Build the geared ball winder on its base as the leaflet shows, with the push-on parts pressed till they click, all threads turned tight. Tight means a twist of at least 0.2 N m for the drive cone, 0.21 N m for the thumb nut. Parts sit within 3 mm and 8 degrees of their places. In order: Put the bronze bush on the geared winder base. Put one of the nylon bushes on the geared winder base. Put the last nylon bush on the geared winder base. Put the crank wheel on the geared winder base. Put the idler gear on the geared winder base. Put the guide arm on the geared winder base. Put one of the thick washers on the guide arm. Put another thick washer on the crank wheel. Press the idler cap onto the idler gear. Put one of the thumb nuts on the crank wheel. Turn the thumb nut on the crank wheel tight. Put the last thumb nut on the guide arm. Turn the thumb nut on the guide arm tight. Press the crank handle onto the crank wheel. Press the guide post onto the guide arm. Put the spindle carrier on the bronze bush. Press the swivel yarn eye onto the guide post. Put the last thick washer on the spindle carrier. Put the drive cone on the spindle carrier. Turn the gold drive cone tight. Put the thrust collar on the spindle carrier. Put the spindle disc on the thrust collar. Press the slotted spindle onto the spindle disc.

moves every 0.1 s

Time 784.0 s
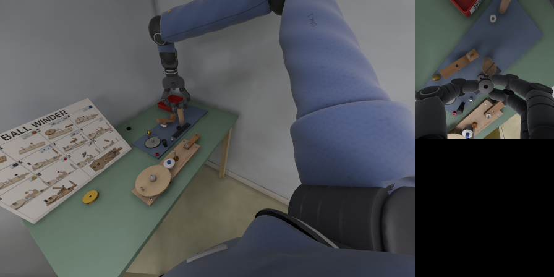C545 R457607422500600501598500521019t500478658i515520660m485518659e556493386

R492505436499475500500t500507497e504492496
R492504436499475500500e500491496
R492504435499474500500e497493497
R492505435498474500500e495495498
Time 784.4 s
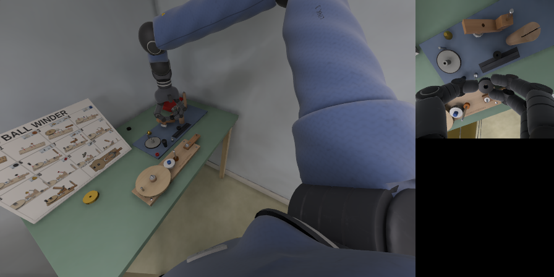C545 R454609399500600501585499552019t500478658i515520660m485518659e557488384

R492505436498475500500e492496498
R491504436499475500500e489496498
R491505435499474500500e485496498
R491505435499474500500e482495498
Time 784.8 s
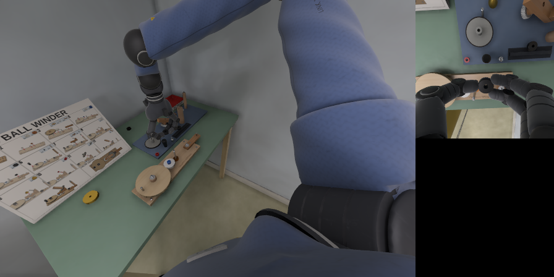C545 R450612370500600501556499583019t500478658i515520660m485518659e551485382

R491505436498474500500e479495497
R492504437498474500500e477496497
R493504440499474500500e475496496
R493504445499475500500e474496496
